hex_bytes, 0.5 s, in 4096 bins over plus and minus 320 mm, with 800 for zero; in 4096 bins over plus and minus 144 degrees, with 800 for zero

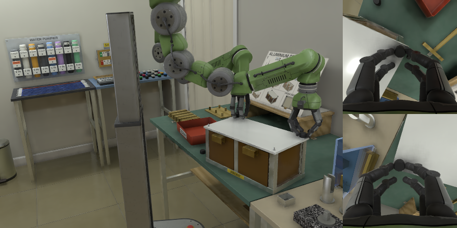R 458 443 1087, 0 100 0, -82 0 57, 21, tips 18 -19 146, 18 18 146, -18 14 145, -18 -15 145. L 274 444 1328, 0 100 0, 52 0 85, 23, tips 19 20 147, 18 -19 147, -18 -19 147, -18 19 146. Base. Camera 621, -2 30 95, 100 6 0

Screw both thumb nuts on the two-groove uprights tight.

8377A0800803801B36F598008167F78007ED7FB8007EC80080080C7FB8367A0802801801B38F798007967CF8008977BD8008887C38007737C8800800800
